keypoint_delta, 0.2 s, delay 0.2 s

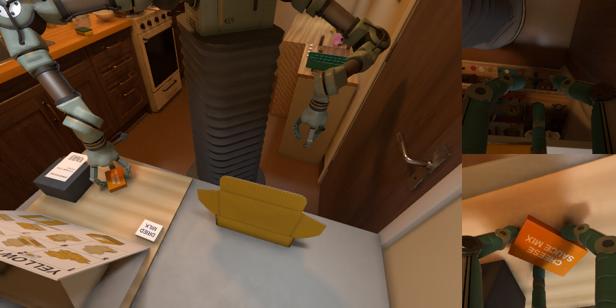R -398 619 484, 0 100 0, 50 0 -86, 63, tips 0 -38 147, 35 20 147, -35 20 147. L 310 566 636, 0 100 0, 95 0 30, 41, tips 0 29 146, 24 -14 147, -25 -15 147. Base. Camera 649, 2 72 70, 100 -3 0

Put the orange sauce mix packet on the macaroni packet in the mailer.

R501500499509499486491499515t500506498i490495497m510495497 L500500500504500501495500499t500500500i500500500m499500500 B500500500
